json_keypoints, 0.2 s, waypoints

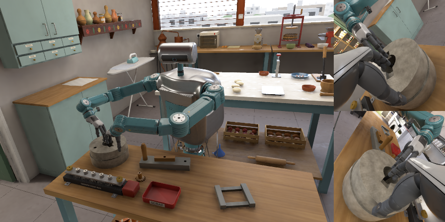R 559 -233 111, 2 15 -99, -1 99 15, 83, tips 15 -2 125, 21 96 125, 4 96 125. L 560 -95 111, 1 -14 -99, -1 99 -14, 83, tips 15 2 125, 21 -96 125, 4 -96 125. Base. Camera 1048 892 756, -62 -68 -40, -72 70 -7
{"right": {"points": [557.0, -251.3, 229.6, 559.7, -284.3, 103.3, 558.4, -182.5, 118.7], "thumb": [15.2, -2.3, 124.7], "index": [21.0, 95.8, 125.5], "middle": [3.8, 95.7, 125.5]}, "left": {"points": [558.0, -78.9, 229.9, 558.9, -44.3, 104.0, 560.2, -146.5, 118.2], "thumb": [14.9, 2.4, 124.7], "index": [20.9, -95.7, 125.3], "middle": [3.8, -95.9, 125.4]}, "base": [0.0, 0.0, 0.000]}

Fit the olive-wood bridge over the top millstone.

{"right": {"points": [541.9, -220.3, 290.0, 540.0, -242.0, 166.3, 548.9, -168.6, 175.7], "thumb": [15.4, 12.0, 124.8], "index": [20.9, 79.4, 125.5], "middle": [3.8, 79.0, 125.5]}, "left": {"points": [577.9, -62.3, 290.5, 569.1, -23.6, 166.0, 591.8, -124.0, 176.2], "thumb": [14.7, 2.4, 124.7], "index": [21.0, -96.6, 125.3], "middle": [3.7, -95.8, 125.4]}, "base": [-0.1, 0.4, 0.001]}
